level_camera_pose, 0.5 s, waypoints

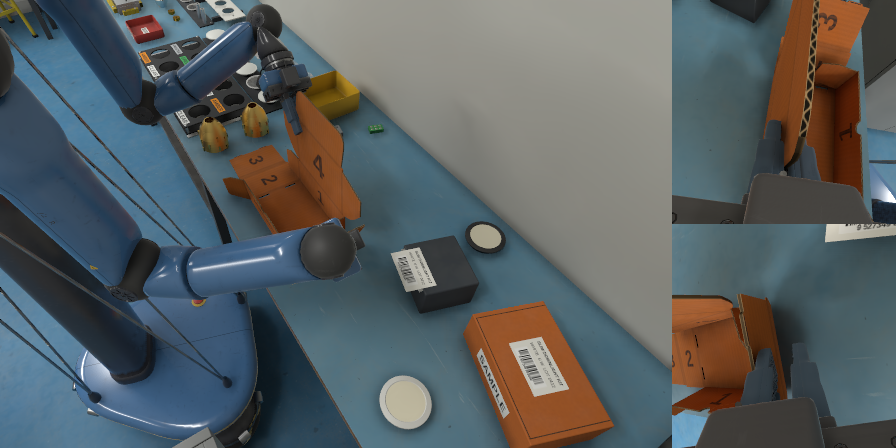R 11 662 485, 10 79 60, 43 51 -74, 16. L -73 587 748, 33 67 -67, -86 -7 -50, 7. Base. Camera 1578, 0 77 64, 100 0 0
R503666371510579560543551426016 L482647437533567433414493450007 B500500500

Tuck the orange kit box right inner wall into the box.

R492663389530585544549526417058 L482649437531566432414490451001
